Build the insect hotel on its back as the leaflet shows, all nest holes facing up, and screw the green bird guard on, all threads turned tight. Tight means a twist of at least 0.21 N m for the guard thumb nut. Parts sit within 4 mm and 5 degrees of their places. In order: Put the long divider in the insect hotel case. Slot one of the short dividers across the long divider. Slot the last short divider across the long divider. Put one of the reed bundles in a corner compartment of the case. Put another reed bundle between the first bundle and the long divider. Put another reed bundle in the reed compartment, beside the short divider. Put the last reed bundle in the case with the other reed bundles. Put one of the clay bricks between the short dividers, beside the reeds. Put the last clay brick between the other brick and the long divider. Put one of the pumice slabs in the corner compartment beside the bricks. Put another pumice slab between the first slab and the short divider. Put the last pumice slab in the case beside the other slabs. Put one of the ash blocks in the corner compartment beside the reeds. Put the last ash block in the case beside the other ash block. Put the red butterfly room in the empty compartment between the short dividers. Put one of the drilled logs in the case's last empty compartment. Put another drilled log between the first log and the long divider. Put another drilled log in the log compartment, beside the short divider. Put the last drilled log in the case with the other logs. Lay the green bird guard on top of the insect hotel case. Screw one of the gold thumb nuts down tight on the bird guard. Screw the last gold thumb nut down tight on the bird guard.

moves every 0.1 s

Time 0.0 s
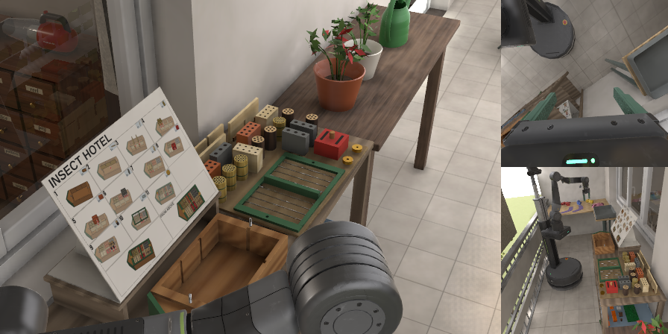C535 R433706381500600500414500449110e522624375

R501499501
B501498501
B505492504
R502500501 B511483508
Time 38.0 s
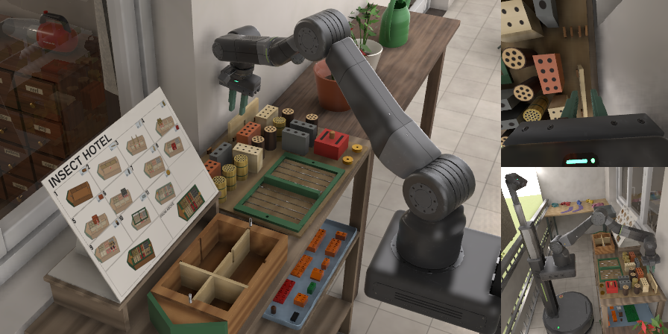C535 R488767696489599506413488548024e540670621

R501513501
R501512499
R501511498
R500506498
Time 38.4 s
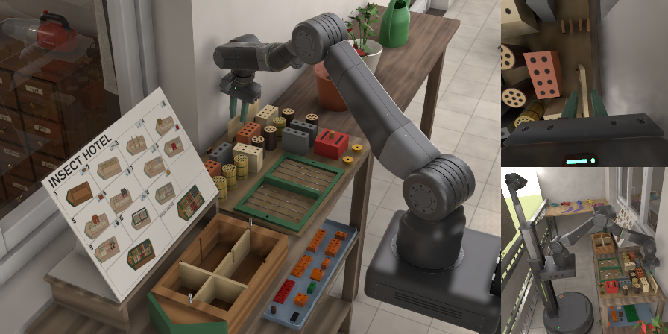C535 R488773697489599506413488548024e539673623

R500501499
hold
R501499499500500500497
hold
hold
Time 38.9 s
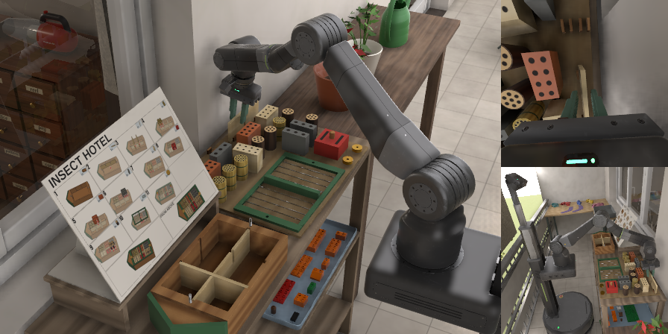C535 R488773697489599505413488548024e539673623

hold
hold
R500498499500500500497
hold
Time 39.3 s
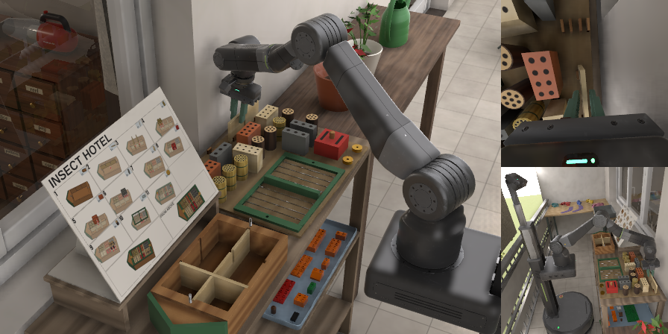C535 R488773697489599505413488548018e539673623

R501499498501500500497
hold
R500499499500500500497
hold
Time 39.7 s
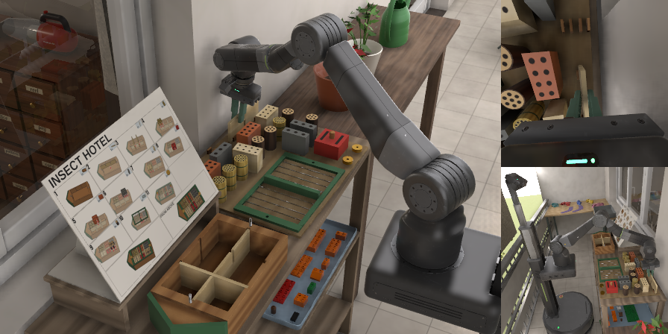C535 R488773697489599506413488548012e539673623

R501499499500500500497
hold
R500498499500500500497
hold
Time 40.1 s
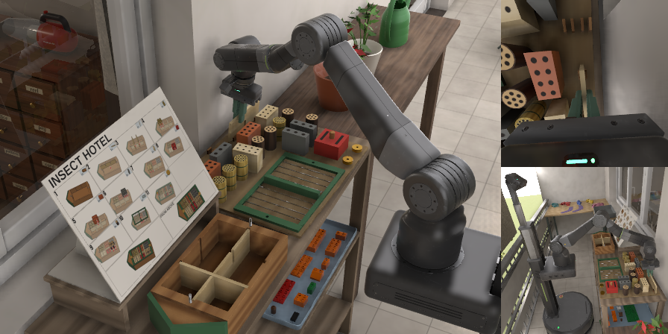C535 R489773696490599505413489548007e539673623

hold
hold
hold
R498485500
R498469500
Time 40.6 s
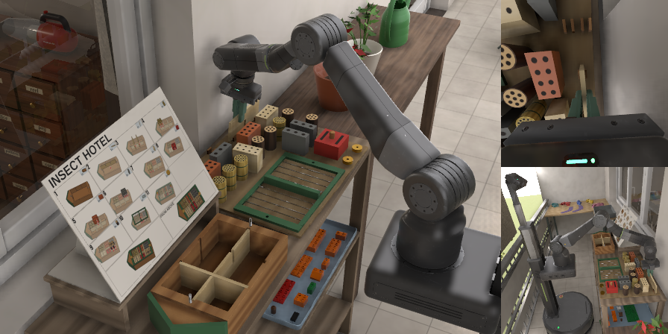C535 R489773696491599505413490548007e539673623

R498454500
R500449497
R502450488501497500500
R503458476501493500500
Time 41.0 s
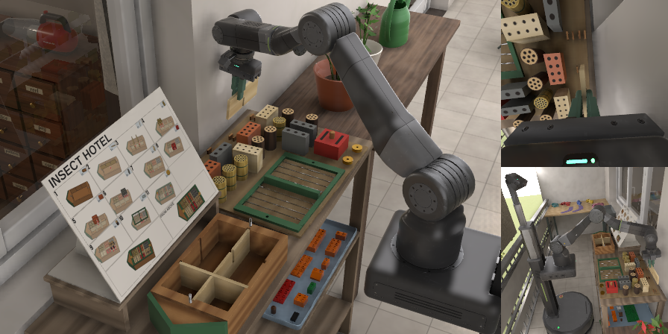C535 R488751695490599506412488546007e543663617

R504475461501489499500
R506491450501486498500
R506498446501484498500
R507499445501484498500
